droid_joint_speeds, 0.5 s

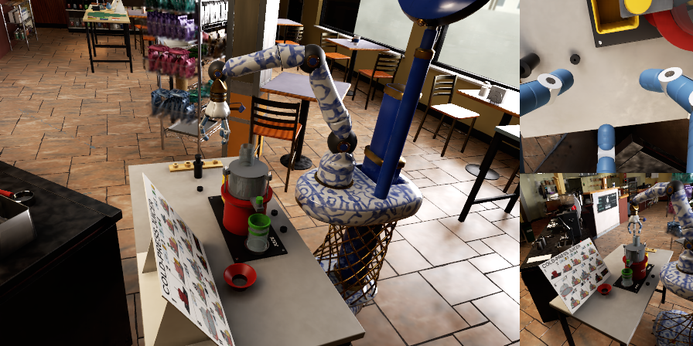R joints 25 23 5 86 -2 71 -71, 507 -174 301, -1 1 -100, 63 78 0, 65, tips 0 -41 146, 35 21 146, -35 20 146. Torso joints 490. Base. Camera 834 1052 878, -34 -80 -50, -94 34 9

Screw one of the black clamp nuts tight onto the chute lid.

[0.11, 0.45, -0.03, -0.10, -0.02, -0.35, -0.15, 0.54, 0.000, 0.000, 0.000, 0.000, 0.000, 0.000, 0.000, 0.000, 0.000, 0.000, 0.000, 0.000, 0.000]
